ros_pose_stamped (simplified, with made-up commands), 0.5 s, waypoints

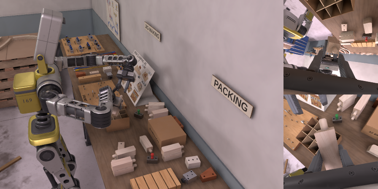R 406 -70 206, 36 46 -81, 73 -68 -5, 40. L 457 1 273, -51 -62 -60, 77 -63 0, 40. Base. Camera 110 -1416 1136, 27 81 -53, 95 -32 0
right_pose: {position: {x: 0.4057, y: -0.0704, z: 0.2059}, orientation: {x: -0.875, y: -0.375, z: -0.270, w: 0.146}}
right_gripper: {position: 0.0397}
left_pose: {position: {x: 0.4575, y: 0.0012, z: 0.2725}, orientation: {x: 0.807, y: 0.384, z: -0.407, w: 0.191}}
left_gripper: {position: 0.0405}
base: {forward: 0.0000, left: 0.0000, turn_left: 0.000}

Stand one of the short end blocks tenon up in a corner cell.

right_pose: {position: {x: 0.4018, y: -0.0645, z: 0.2088}, orientation: {x: -0.857, y: -0.407, z: -0.283, w: 0.139}}
right_gripper: {position: 0.0295}
left_pose: {position: {x: 0.4575, y: 0.0012, z: 0.2723}, orientation: {x: 0.807, y: 0.384, z: -0.406, w: 0.191}}
